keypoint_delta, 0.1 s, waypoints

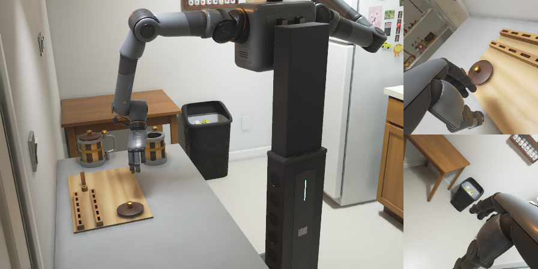R 530 261 2215, 0 100 0, -49 0 87, 96, tips 17 -13 122, 29 106 123, 6 107 125, -18 107 121. L -270 663 1488, 0 100 0, -8 0 100, 36, tips 17 -21 123, 26 -73 125, 6 -73 124, -13 -40 67. Base. Camera 1603, -1 34 94, 100 3 0

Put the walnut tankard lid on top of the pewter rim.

R501500500 L496507467503499505497499495t500500500i500500500m500500500r500500499 B500500500
